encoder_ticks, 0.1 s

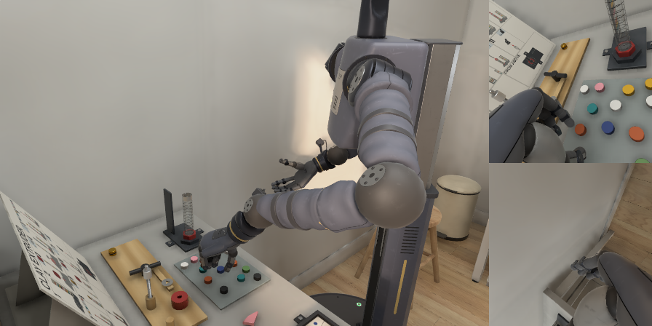R joints -59 19 -12 127 -69 -15 -124, 272 -201 96, 94 32 11, 20 -25 -95, 96, tips 15 -12 123, 21 106 124, 4 106 125, -13 107 122, -28 104 102. L joints 22 75 -64 119 17 -36 71, 415 296 60, 2 -13 -99, -99 10 -3, 18, tips 15 -24 124, 15 -70 126, 6 -43 74, -10 -40 66, -21 -39 60. Torso joints 728. Base. Camera 279 1027 638, 9 -92 -38, -100 -10 0
1371,2266,1915,3497,1261,1879,635,96,15,-12,123,21,106,124,4,106,125,-13,107,122,-28,104,102,2298,2901,1322,3402,2244,1642,2852,18,15,-24,124,15,-70,126,6,-43,74,-10,-40,66,-21,-39,60,728,0,0,2048

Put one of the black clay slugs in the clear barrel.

1371,2266,1915,3497,1261,1879,635,96,15,-12,123,21,106,124,4,106,125,-13,107,122,-28,104,102,2283,2918,1307,3398,2216,1641,2818,18,15,-24,124,16,-70,125,6,-44,74,-10,-41,66,-21,-40,60,728,0,0,2048
